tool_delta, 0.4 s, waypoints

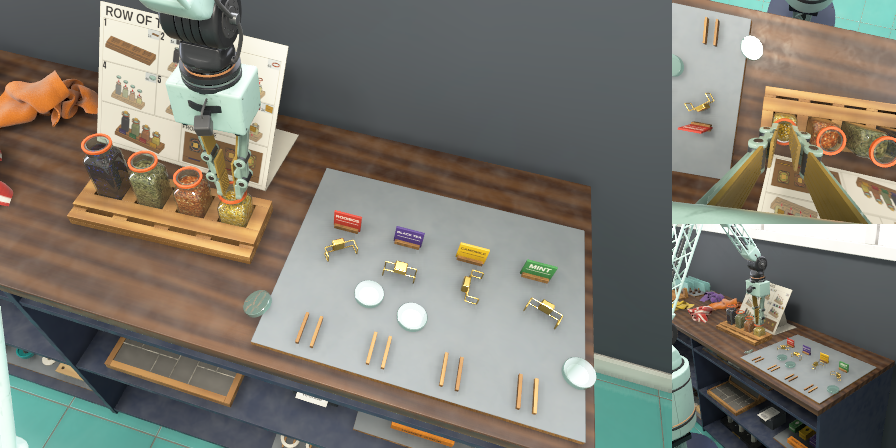R -167 713 654, 0 100 0, -97 0 24, 22. Base. Camera 1656, 3 78 62, 100 -4 0

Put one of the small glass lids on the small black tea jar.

R511471476500500500500 B500500500
